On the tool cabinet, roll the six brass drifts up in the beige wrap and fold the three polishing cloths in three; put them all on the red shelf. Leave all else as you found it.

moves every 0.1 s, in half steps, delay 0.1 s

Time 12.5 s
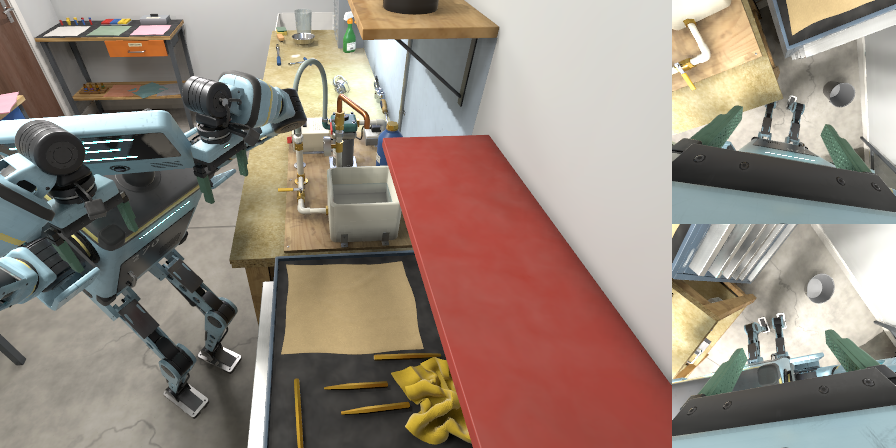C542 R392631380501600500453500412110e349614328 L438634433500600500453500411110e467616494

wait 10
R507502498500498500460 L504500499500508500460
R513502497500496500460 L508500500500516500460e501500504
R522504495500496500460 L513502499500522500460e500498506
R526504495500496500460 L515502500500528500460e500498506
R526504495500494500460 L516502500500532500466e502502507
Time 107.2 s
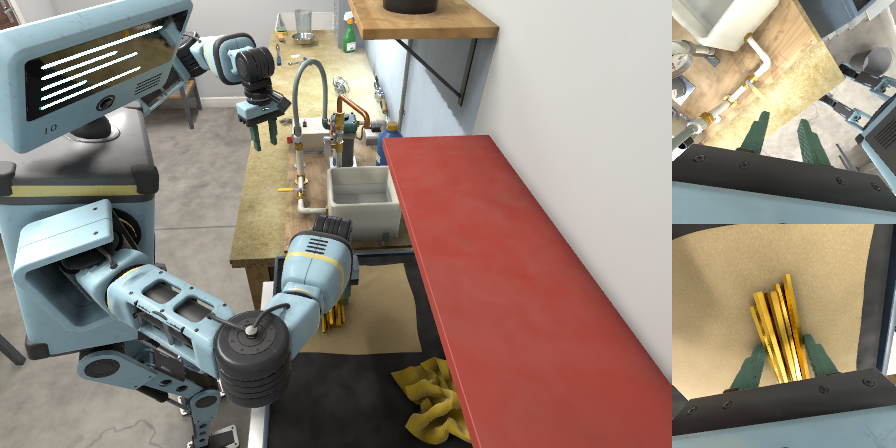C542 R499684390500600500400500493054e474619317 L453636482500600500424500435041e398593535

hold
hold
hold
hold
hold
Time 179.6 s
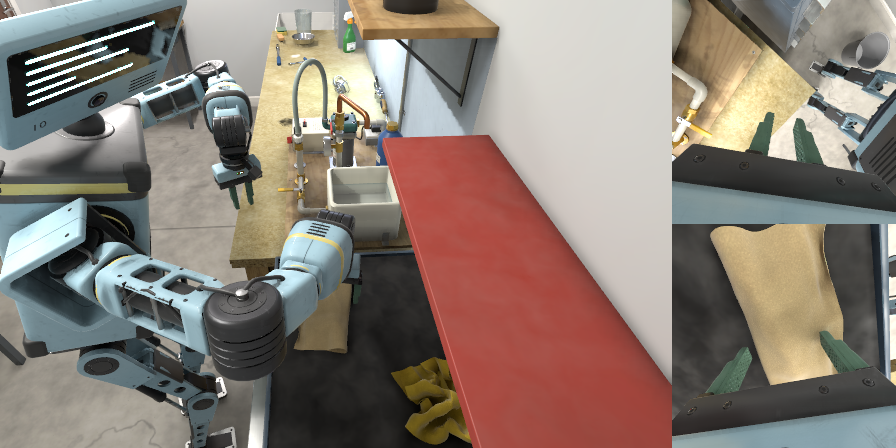C542 R500681390499600501400499509096e473606320 L439663453500600500415500447028e413609526

R500510500
R500510500
R500508500
R500508500
R500506500
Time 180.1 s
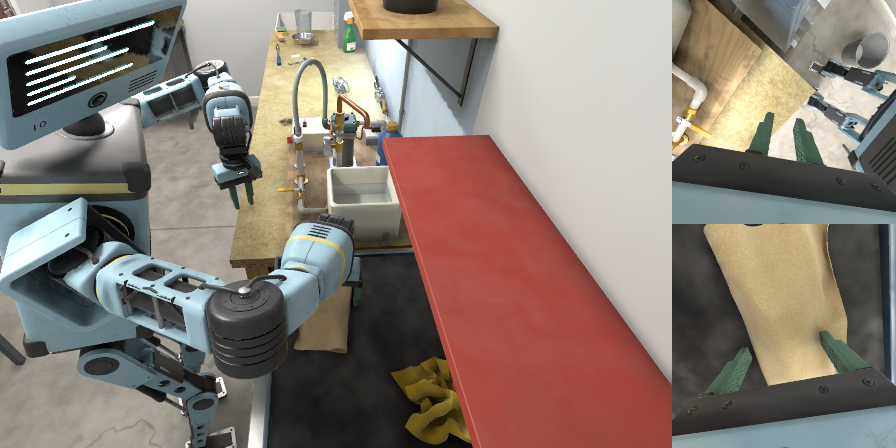C542 R500684390499600501400499509096e473607321 L439664453500600499415500447028e413609526

R500504500
hold
hold
hold
R496500499500500500487
R492500500
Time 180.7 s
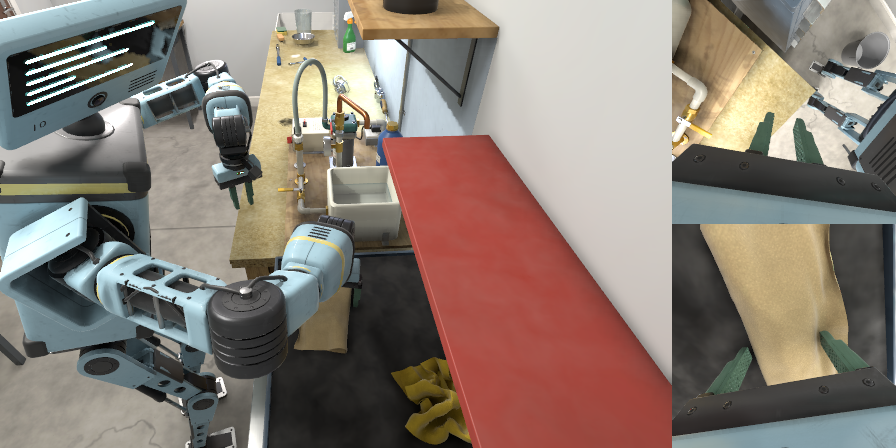C542 R500684390499600501400499509088e473607321 L439664453500600499415500447028e413609526

R494500500
hold
hold
hold
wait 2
R494500500500500500490
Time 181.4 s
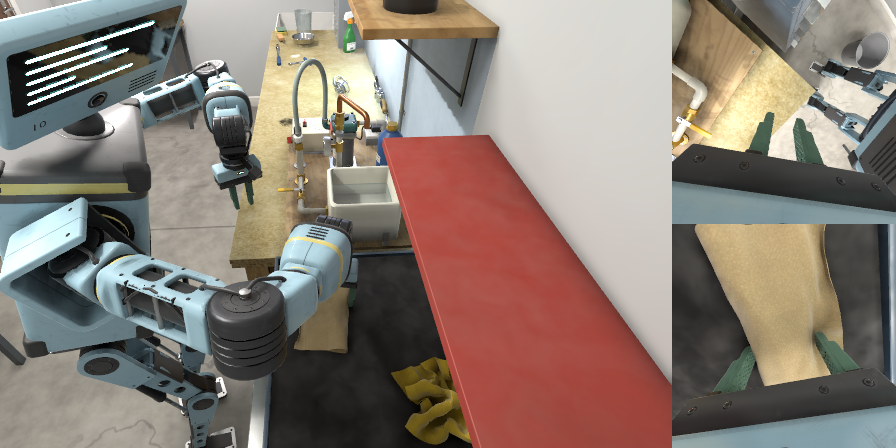C542 R499684390499600501400499509083e473607320 L439664453500600499415500447028e413609526

R489500501500500500490
R492500500500500500490
hold
hold
hold
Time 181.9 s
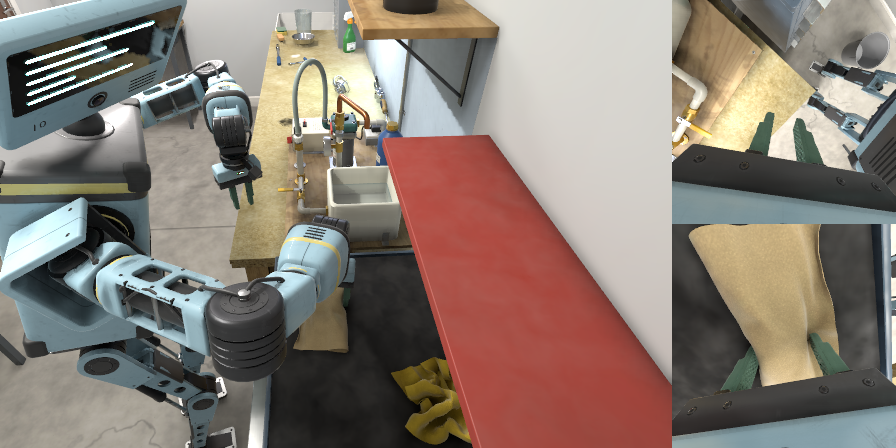C542 R498684390499600501400499509069e473607320 L439664453500600499415500447028e413609526

hold
hold
R494500500500500500490
R489500501
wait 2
R500500500500500500497
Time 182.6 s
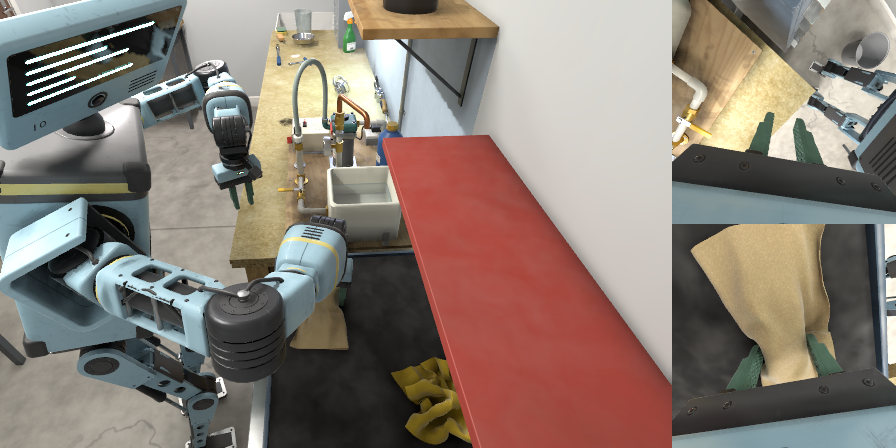C542 R496684390499600500400499509060e472607320 L439664453500600499415500447028e413609526

hold
hold
hold
hold
R496500501500500500490
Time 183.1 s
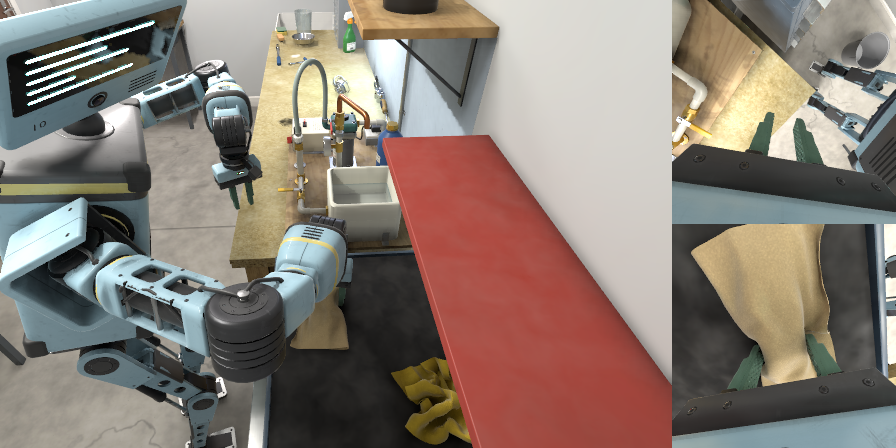C542 R496684390499600500400499509058e472607320 L439664453500600499415500447028e413609526

R491500502
R491500502
hold
hold
hold
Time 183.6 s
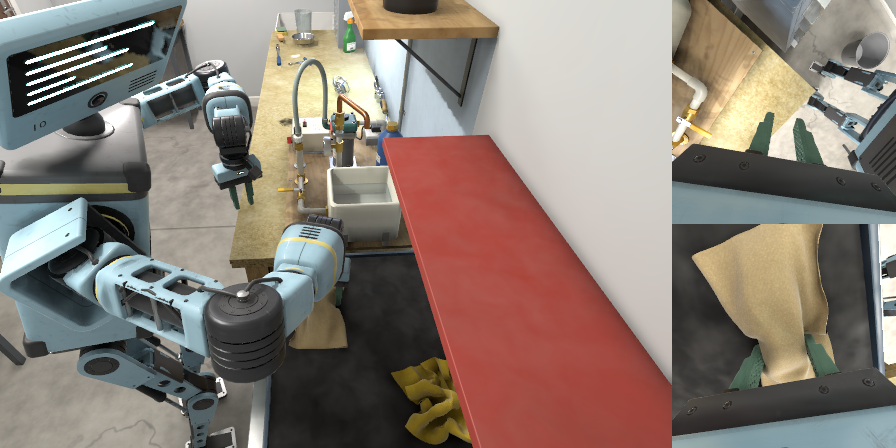C542 R495684390500600500400500509055e472607320 L439664453500600499415500447028e413609526

R498500499500500500490
R496500499
R494500500
R494500500
hold
hold
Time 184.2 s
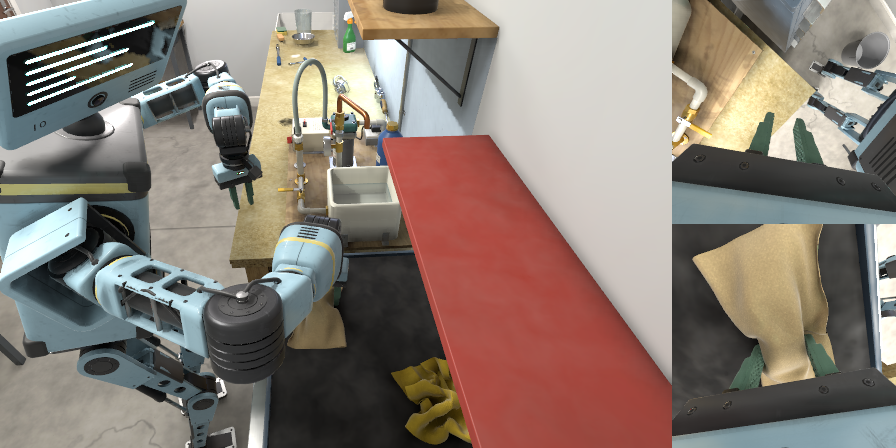C542 R494684390500600500400500509055e472607319 L439664453500600499415500447028e413609526

hold
R502500501499498502500
R504500499499494502500
R507500498500492500500
R507500498500490500500
R509500498500488500500
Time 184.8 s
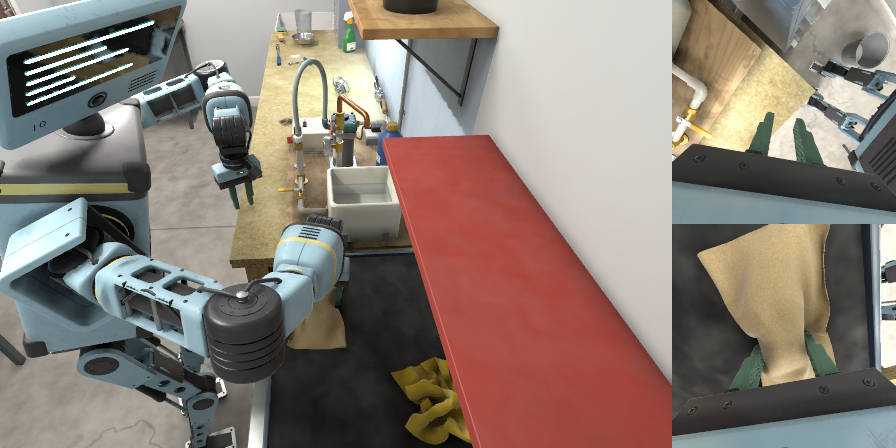C542 R495684390499600500400499503055e472607319 L439664453500600499415500447028e413609526

R509500498500488500500
R509500498500490500500
R507500498498492499500
R505500497498494499500
R504500499500496500500
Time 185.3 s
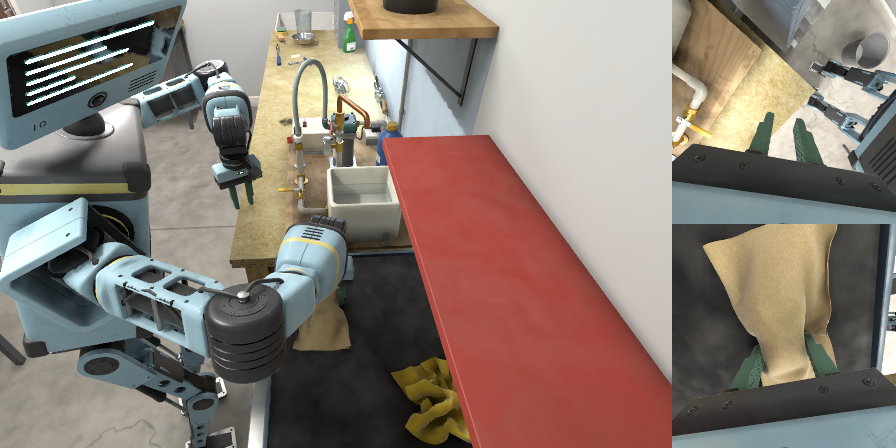C542 R497684389500600499400500494055e473607320 L439664453500600499415500447028e413609526

hold
hold
hold
R502500499499500502514
R504500499499500502508
hold
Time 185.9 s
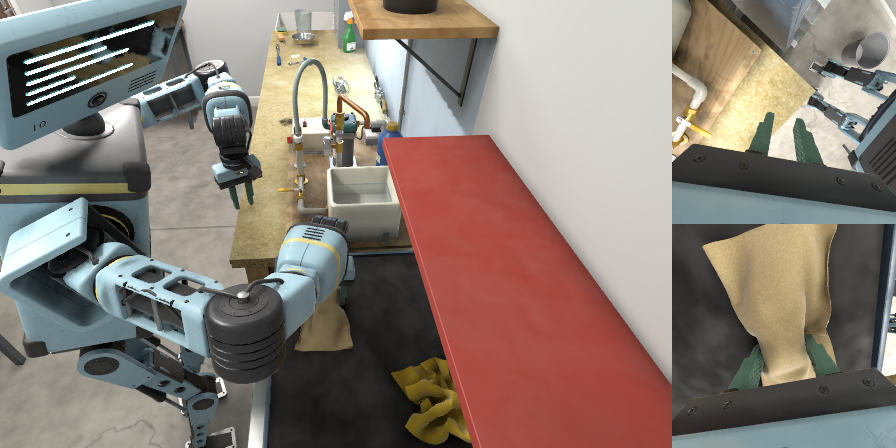C542 R497684389499600500400499494062e472607320 L439664453500600499415500447028e413609526

hold
hold
hold
hold
R500492500
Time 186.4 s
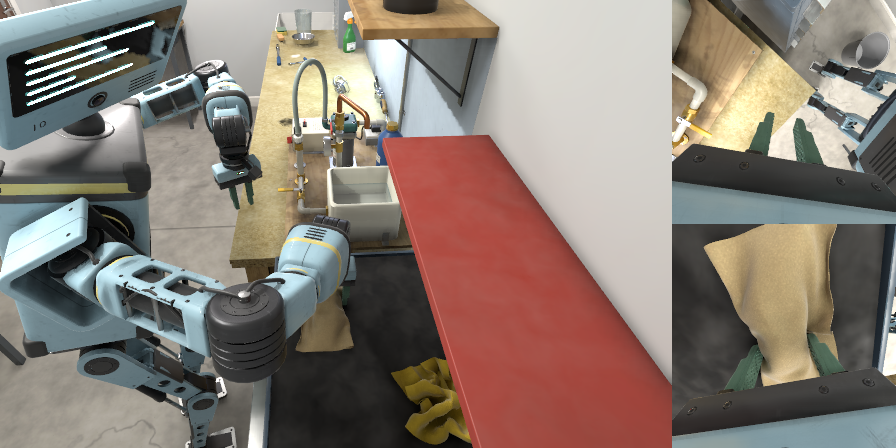C542 R498684389499600500400499494063e473607320 L439664453500600499415500447028e413609526

R500484500
R500476500
R498472499
R496470501
R494470500e495482497
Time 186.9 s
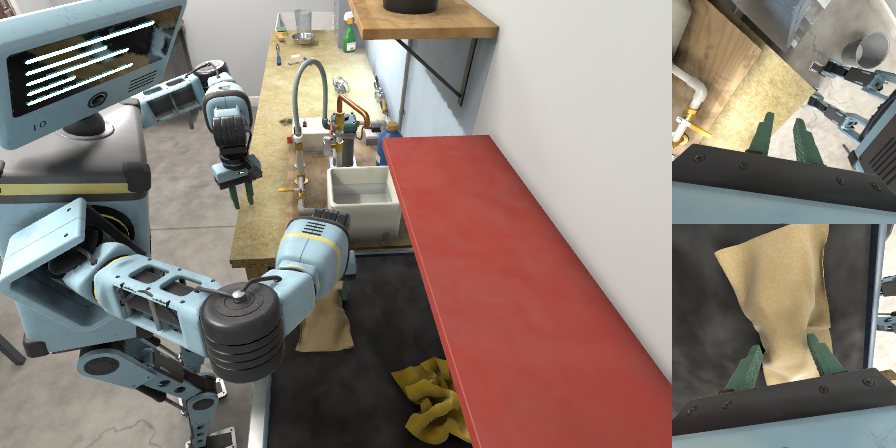C542 R497678389499600500400499494063e472605319 L439664453500600499415500447028e413609526

R492474498
R494478498
R496482501
R496488501
R498494499
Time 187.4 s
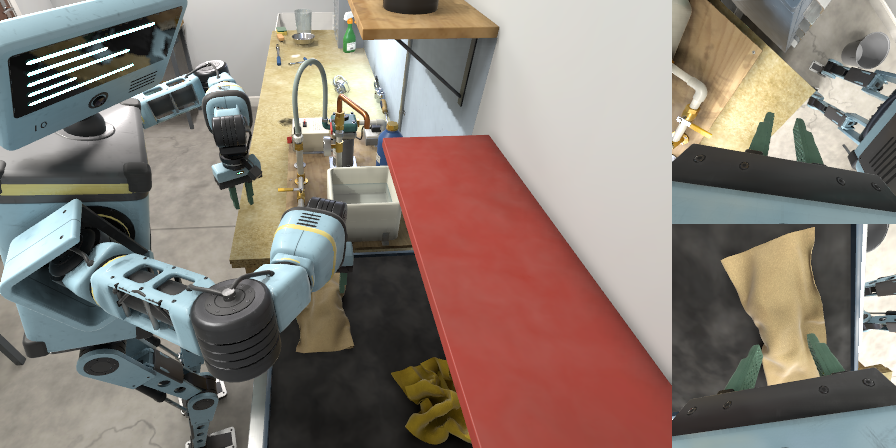C542 R495672389499600500400499494063e471603318 L439663453500600499415500447028e413609526

R500498500
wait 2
R498500499501492498540
R496500501501482498540
R494502500500476500540
R492502500500474500500
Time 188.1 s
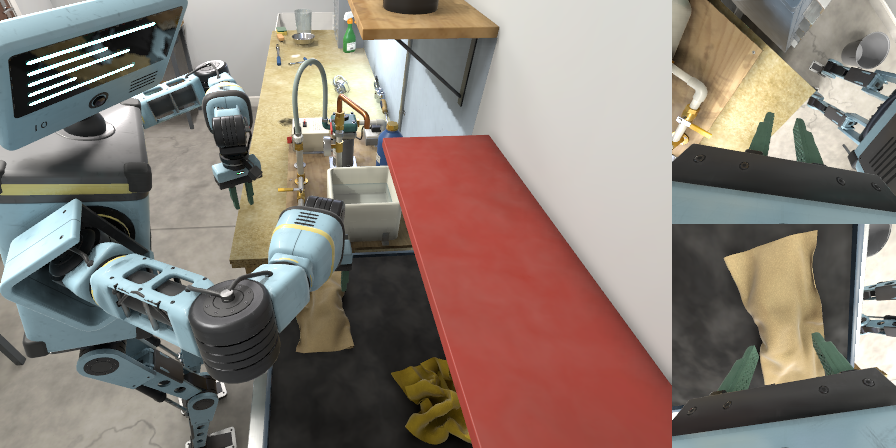C542 R495672389500600500401500485090e470603317 L439664453500600499415500447028e413609526

R489502501500470500500
R489500501500468500500
R489502501500466500500
R491502502500468500500
R492502500500468500500e498494499
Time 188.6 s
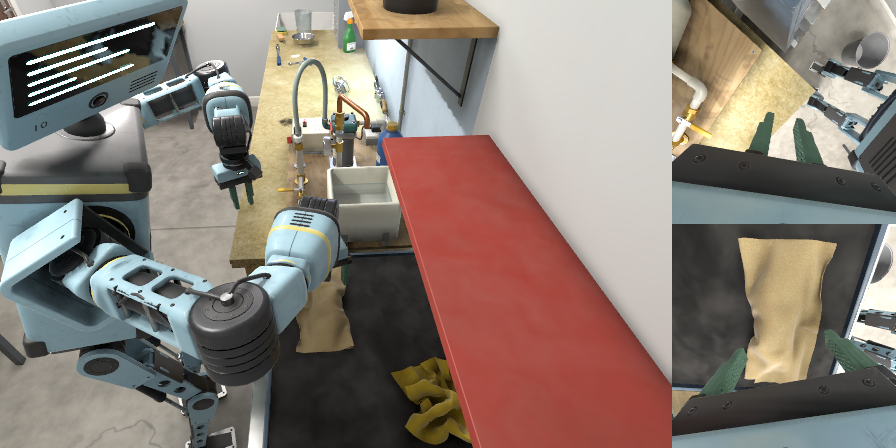C542 R492673389500600499409500459108e470604317 L439664453500600499415500447028e413609526

R490500499502468501500
R489500501502468501500
R489504501500468500500
R491502502500466500500
R489500501500466500500
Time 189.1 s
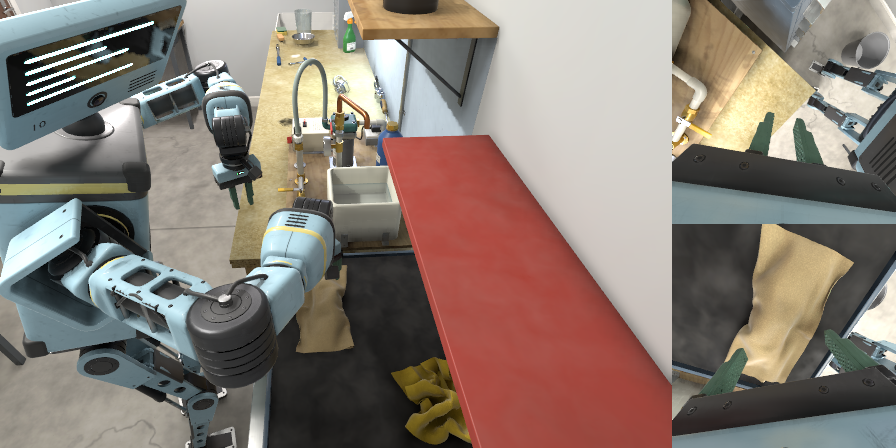C542 R489673390501600500427500431108e470604316 L439664453500600499415500447028e413609526

R490502499500468500500
R492502500500468500500
R492504500500468500500
R491504502500468500500
R491506502500468500500
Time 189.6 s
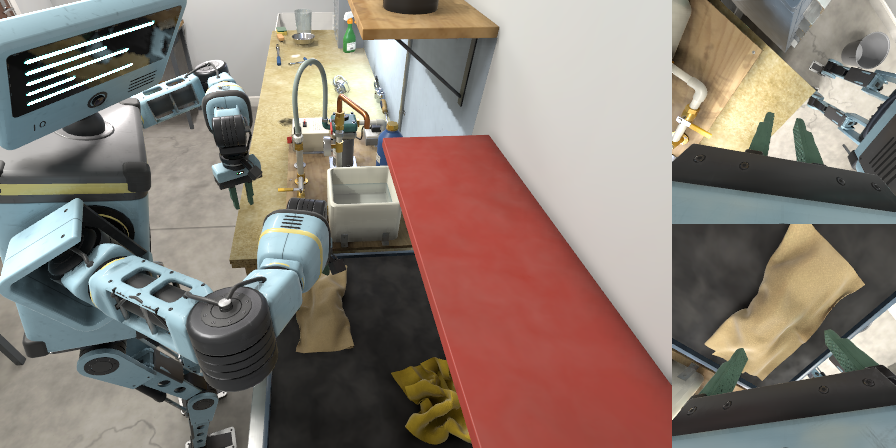C542 R487674390501600500452500412108e470605316 L439664453500600499415500447028e413609526

R491508502500468500500e500496500
R492508500499468502500
R492508500499468502500
R492510500500468500500
R494512500502466501500
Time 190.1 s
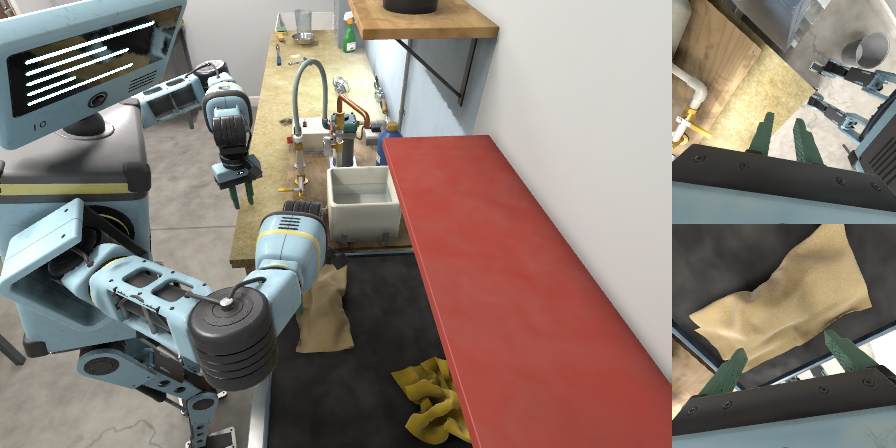C542 R485676390500600500481500402108e470605316 L439664453500600499415500447028e413609526

R496512501500466500500
R496512501500470500500
R494518500500480500500
R496526501500490500500
R498526499
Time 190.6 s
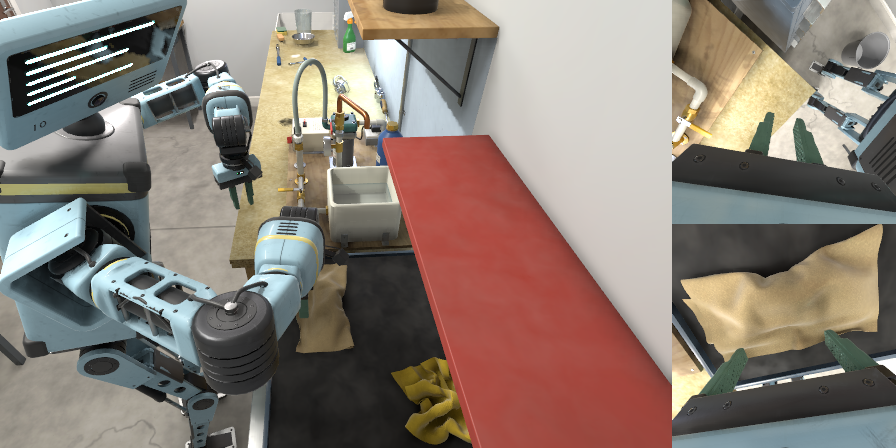C542 R483680390500600500507500400108e471608316 L439664453500600499415500447028e413609526

R498520499
R500510500
hold
R500500500
hold
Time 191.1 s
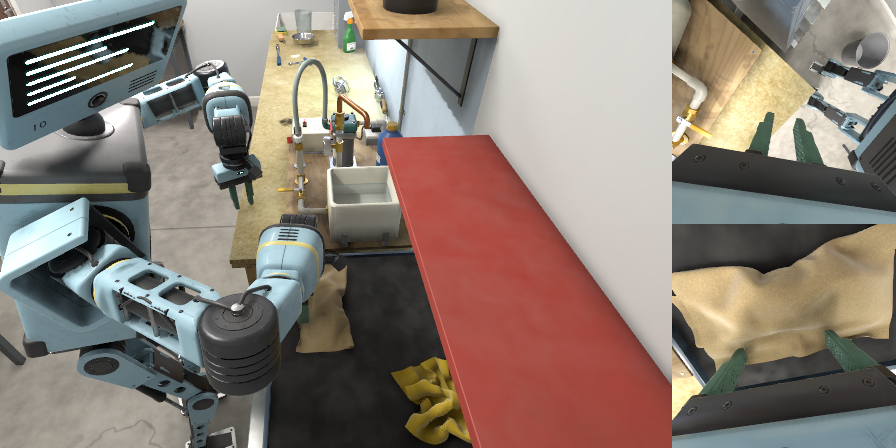C542 R483684390500600500507500400108e471609317 L439664453500600499415500447028e413609526

hold
R500502500
hold
R500504500
R500504500
R500504500
R500504500
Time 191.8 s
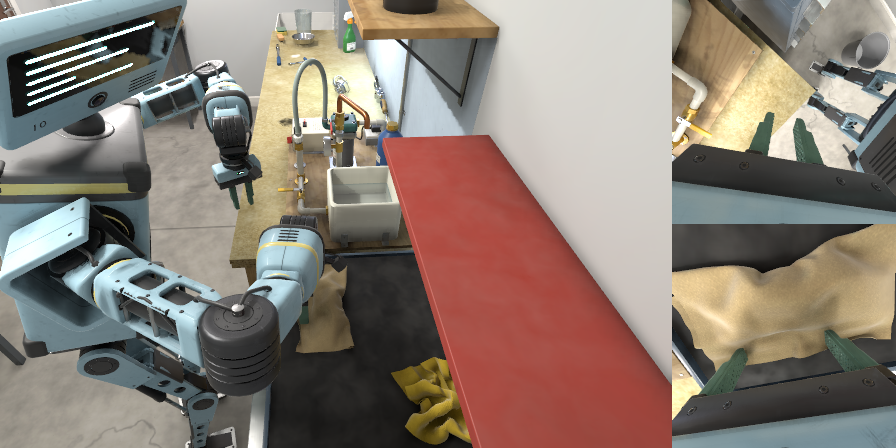C542 R483684390500600500507500400108e471609317 L439664453500600499415500447028e413609526

hold
hold
R496502499500498500500
R492502500
R488502499500496500500
R486504498499494502500
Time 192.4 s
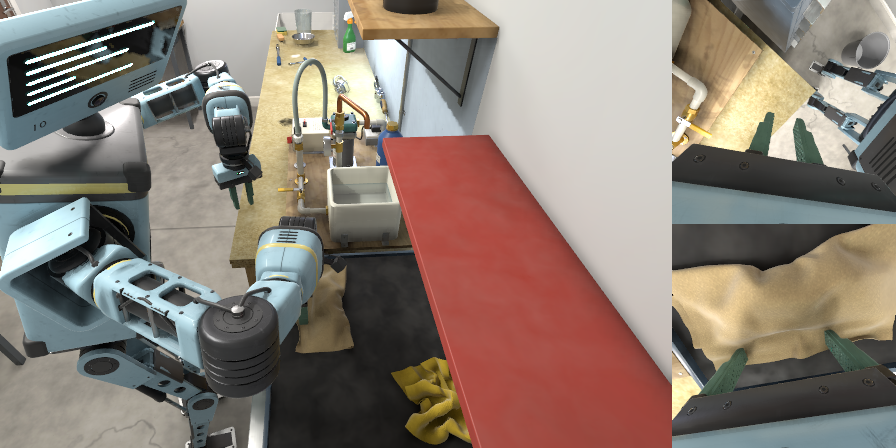C542 R482685390501600500508500400108e471609316 L439664453500600499415500447028e413609526

R486504498
R484502498500496500500
R484504498500494500500
R486504498
R486502498499496502500
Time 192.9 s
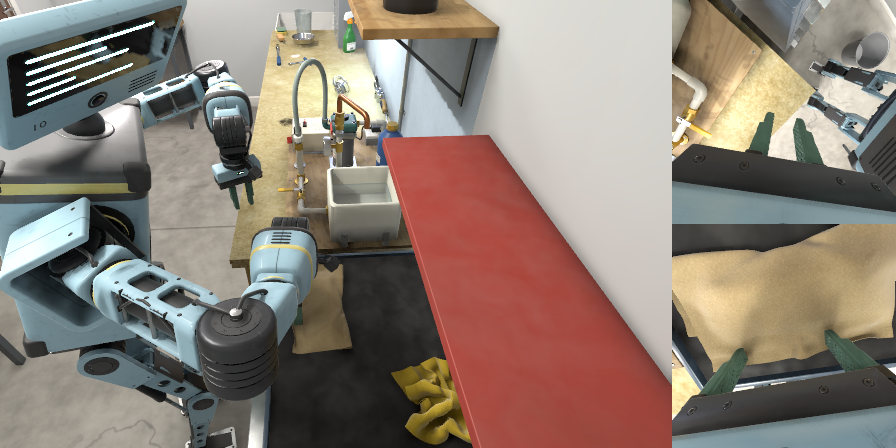C542 R478685390500600500513500401108e470610315 L439664453500600499415500447028e413609526

R484502500499496502500
R488504499500496500500
R494504498
hold
hold
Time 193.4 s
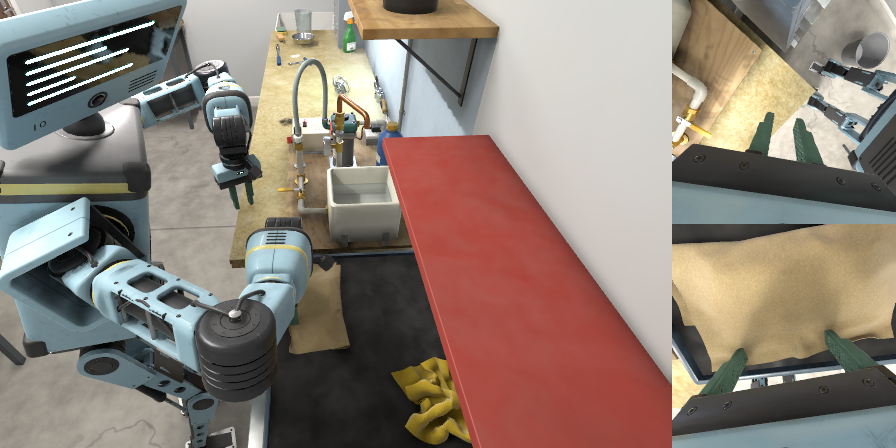C542 R476685390500600500516500401108e470610315 L439664453500600499415500447028e413609526

R496504499
R494502498499502502500
R490502499
R488504499500504500500
R488504499
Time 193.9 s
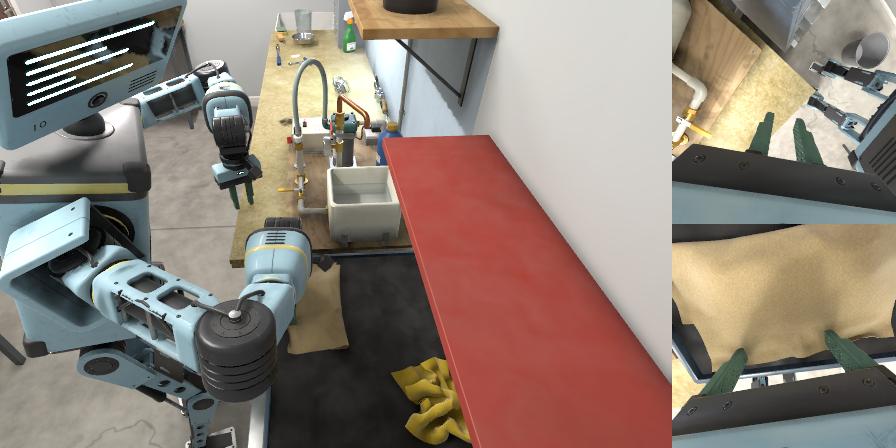C542 R474685390500600500515500401108e470610315 L439664453500600499415500447028e413609526

R488502499498504501500
R488502499
R492504498
hold
hold
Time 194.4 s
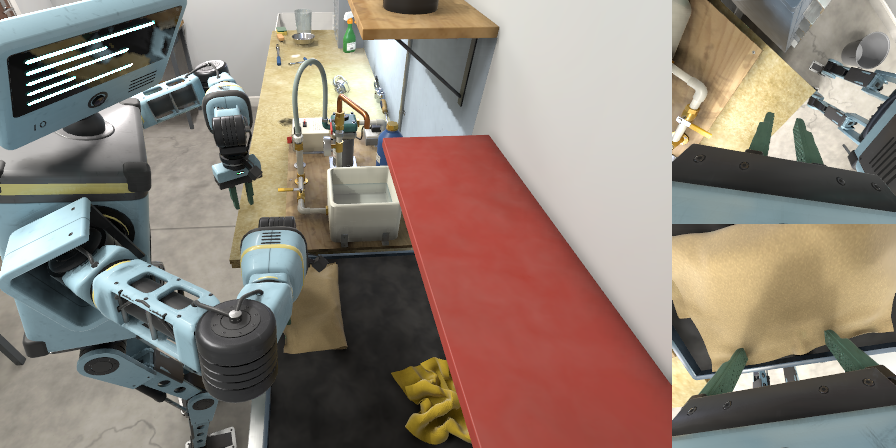C542 R472685390500600500512500401108e470610315 L439664453500600499415500447028e413609526

hold
hold
hold
hold
hold
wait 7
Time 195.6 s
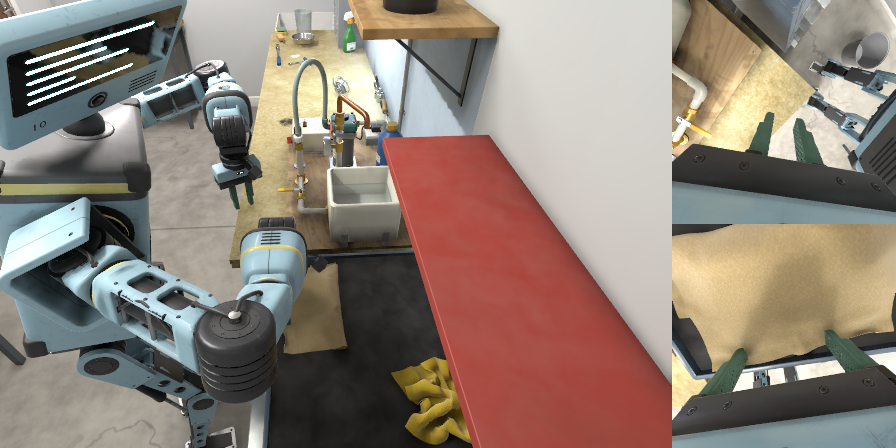C542 R472685390500600500512500401108e470610315 L439664453500600499415500447028e413609526

hold
hold
hold
hold
hold
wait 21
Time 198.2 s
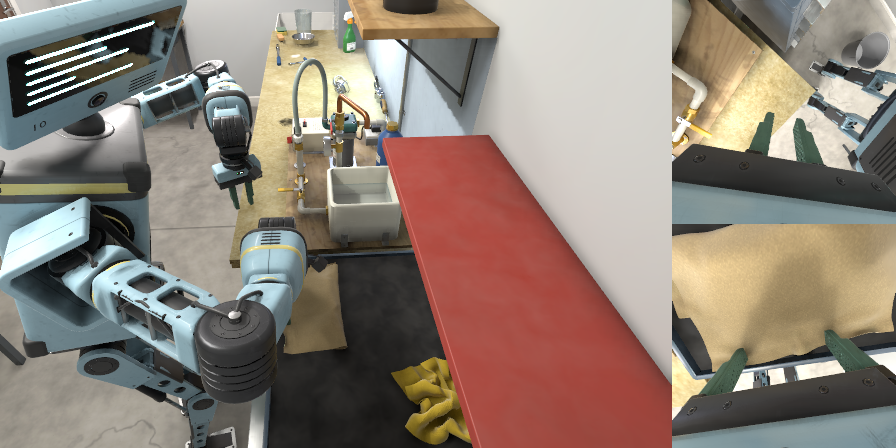C542 R472685390500600500512500401108e470610315 L439664453500600499415500447028e413609526

hold
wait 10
R502496499500500500500
R504490499
R513488499498502499500
R519492497498504499500
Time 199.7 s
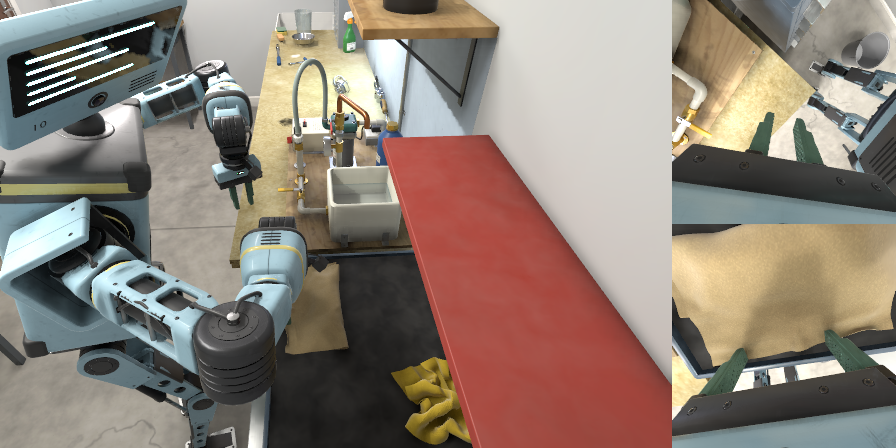C542 R473683389500600500512500401108e470610314 L439664453500600500415500447028e413609526

R525494498500506500500
R528498497500506500500
R523504498500504500500
R517510498
R510510501500502500500
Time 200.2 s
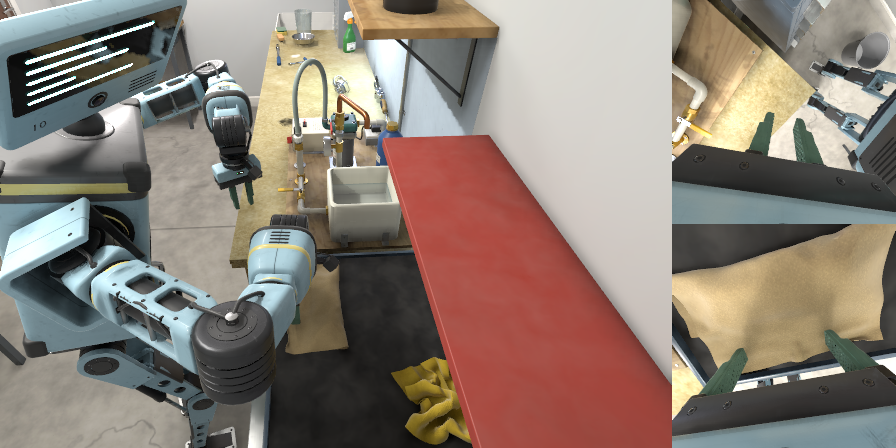C542 R479683389500600500508500400108e470610314 L439663453500600500415500447028e413609526

R506508500
R502506501
hold
R500500500
hold
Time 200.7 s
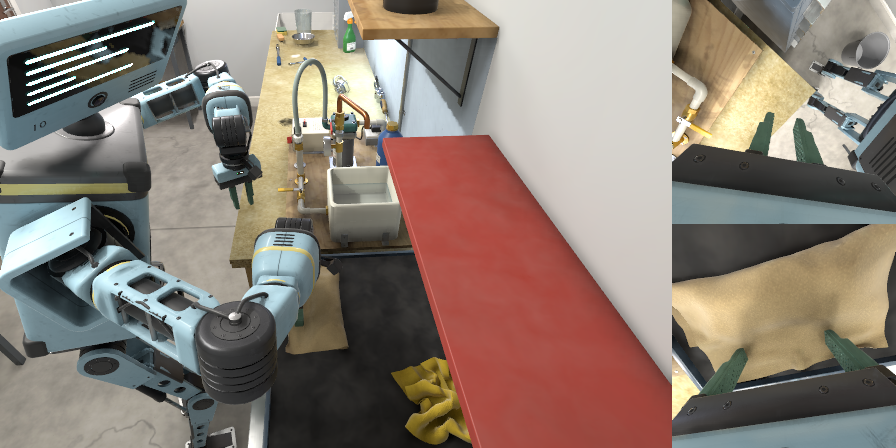C542 R480685389500600500507500400108e470611315 L439664453500600499415500447028e413609526

hold
R500502500
hold
R500504500
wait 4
R498504499
R492504498
R488504499
R488504499
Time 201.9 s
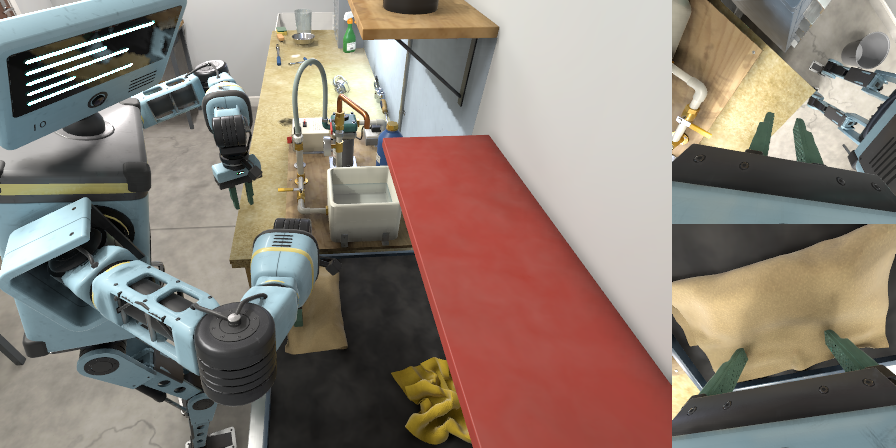C542 R479685389500600500507500400108e470611314 L439664453500600499415500447028e413609526

R488504499
R486504496498502501500
R486504496
R486504498
R486504498
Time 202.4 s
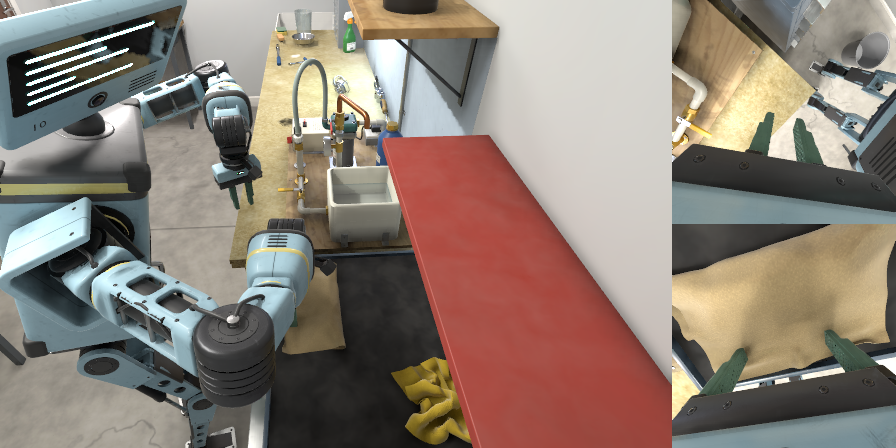C542 R476685389500600500506500400108e470611314 L439664453500600499415500447028e413609526

R488504499
R490504497
hold
R496504499
hold
hold
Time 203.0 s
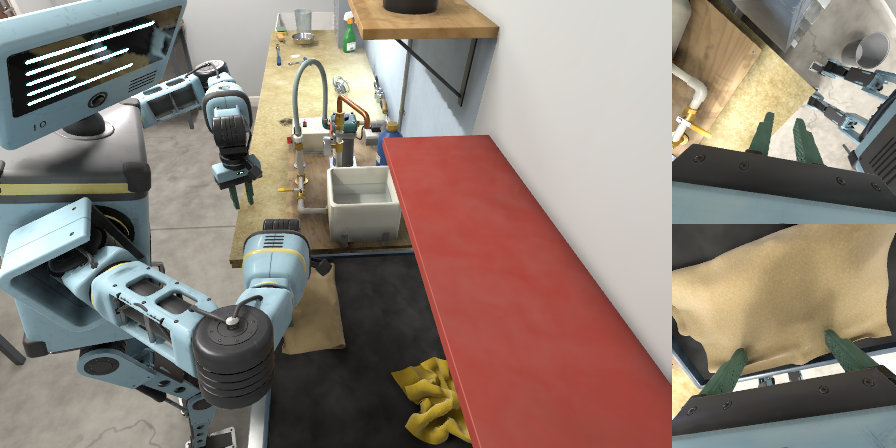C542 R475685388500600500505500400108e469611314 L439664453500600499415500447028e413609526

hold
R500492500500500500490
R502484499498500499490
R511478499498500499490
R520476501498498501464
R531478502499496502500
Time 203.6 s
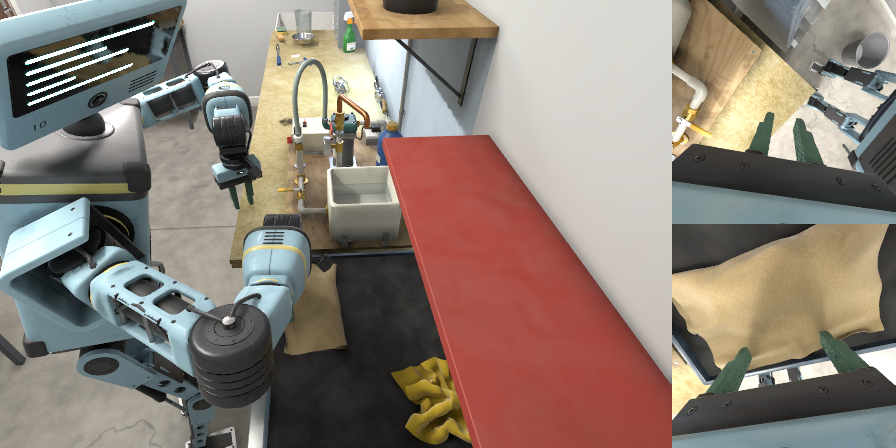C542 R477680388500600499506499400082e469610313 L439663453500600500415500447028e413609526

R534482503500496500500
R537486501
R539488502500498500500
R537496501500498500500
R531502502
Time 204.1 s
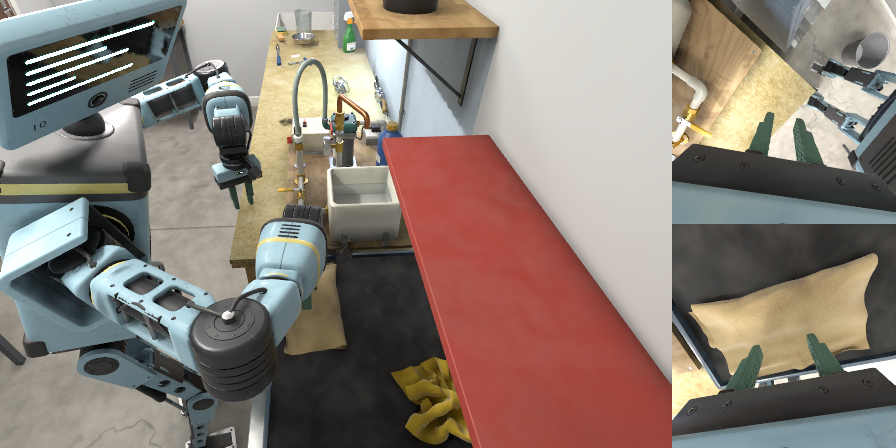C542 R487677389500600499508499400062e470609315 L439663453500600500415500447028e413609526

R522504502
R516502500
R508502500
hold
hold
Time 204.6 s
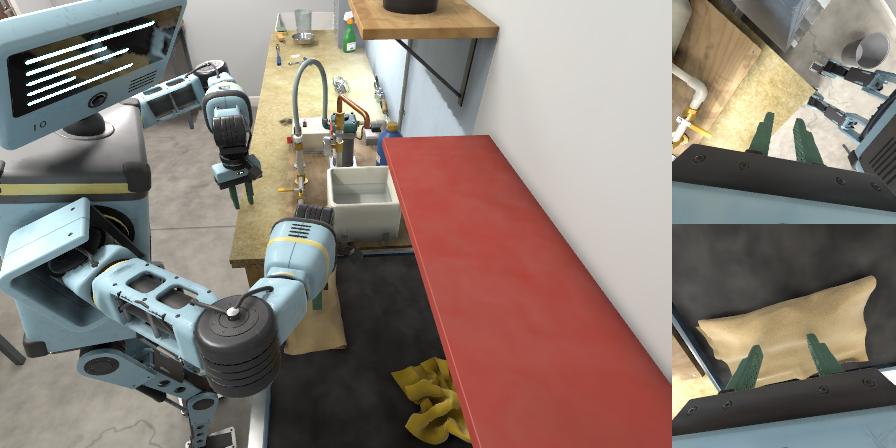C542 R490677389500600499508499400062e471609316 L439664453500600499415500447028e413609526

hold
R500502500
R500504500
R500506500
R500508500
R500508500
R500506500
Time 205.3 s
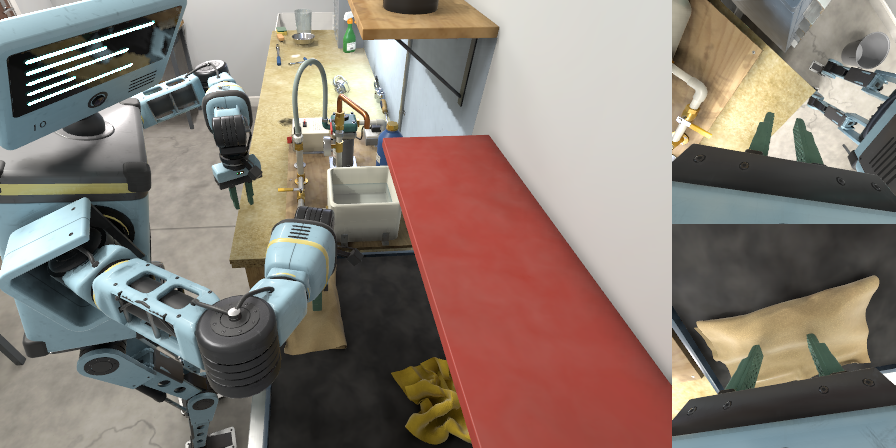C542 R490679389500600499508499400062e471610316 L439664453500600499415500447028e413609526

R500506500
R500508500e500494500
R500508500
R500506500
R500506500
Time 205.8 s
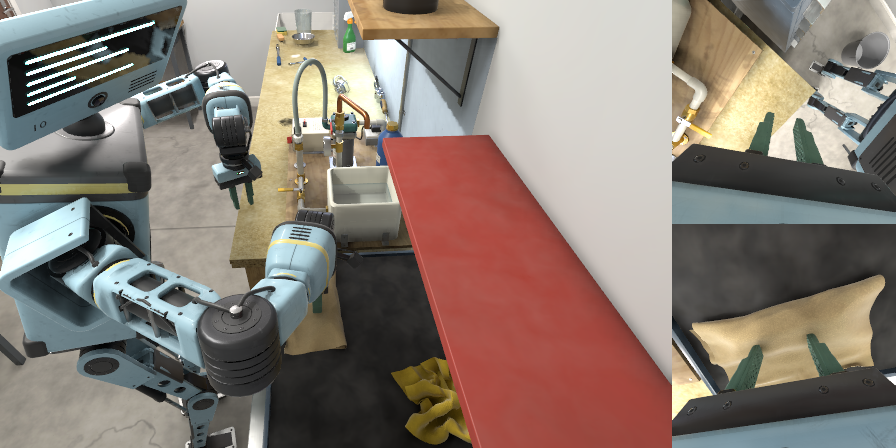C542 R491681389500600499508499400062e471609316 L439664453500600499415500447028e413609526

R500506500
R500508500
R500508500
R500500500
hold
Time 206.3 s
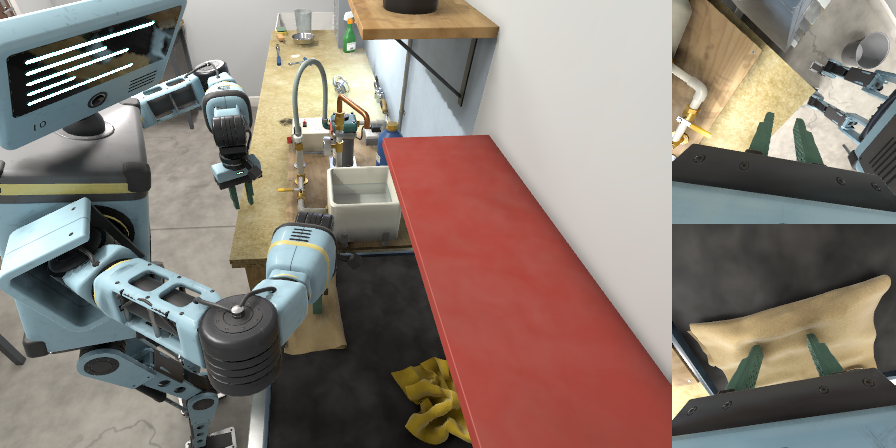C542 R491682389500600500508500400062e471610317 L439663453500600499415500447028e413609526

hold
hold
hold
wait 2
R504502499
R509502498
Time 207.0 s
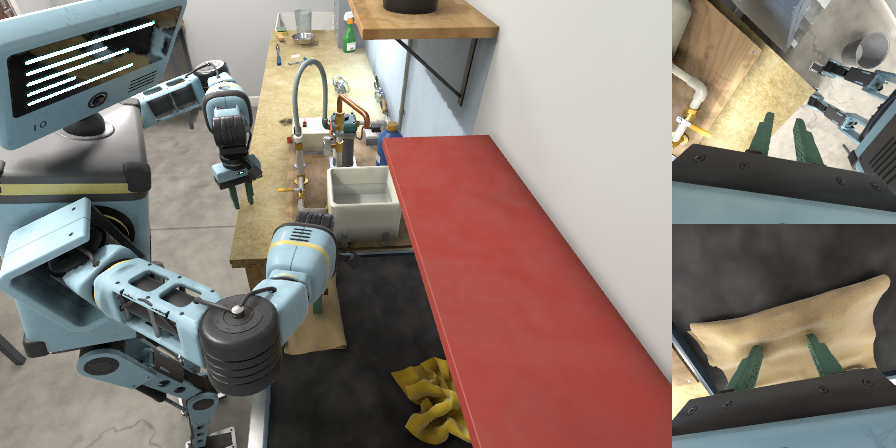C542 R491682389500600499508499400062e471610317 L439664453500600499415500447028e413609526

R513504499
R512504501
R514504502
R515504500
R515504500
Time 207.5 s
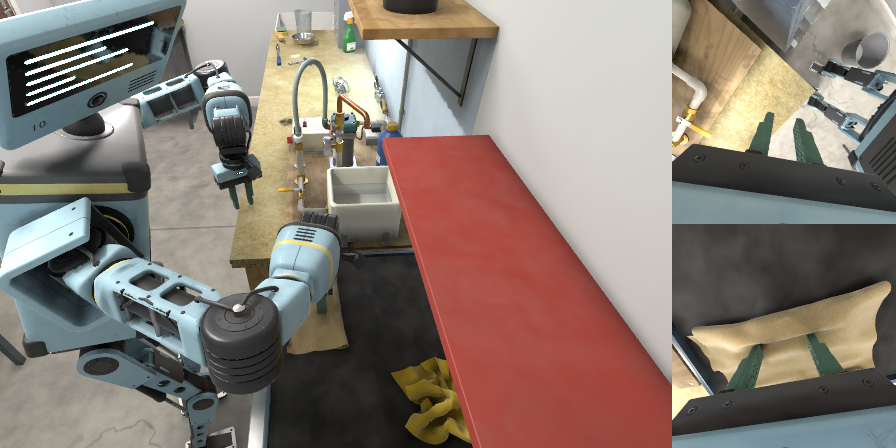C542 R494682389500600500509500400062e472610318 L439664453500600499415500447028e413609526

R515504500
R515504500
R513506499
R512504501
R514504502
